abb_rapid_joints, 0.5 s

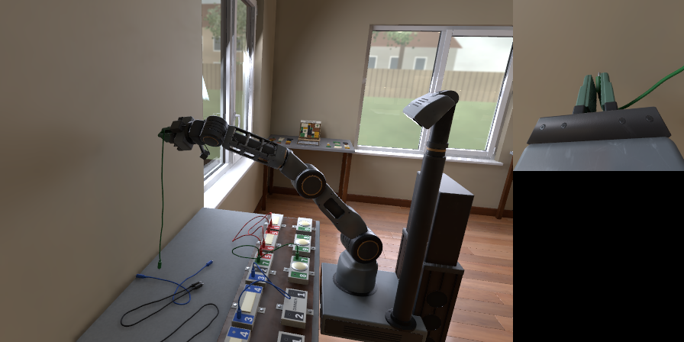R joints -18 36 32 -51 46 0, 726 108 491, 95 -27 -17, 7 69 -72, 11. Torso joints 403. Base. Camera 259 1029 677, 17 -94 -29, -98 -19 4
MoveAbsJ [-18.1,36.1,32.5,-50.6,45.9,-0.2], vmax, fine, tool0;
g_MoveTo 11.4;
Set_torso [403.3];
Set_base [0.0,0.0,0.0];

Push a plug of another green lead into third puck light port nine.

g_MoveTo 0.5;
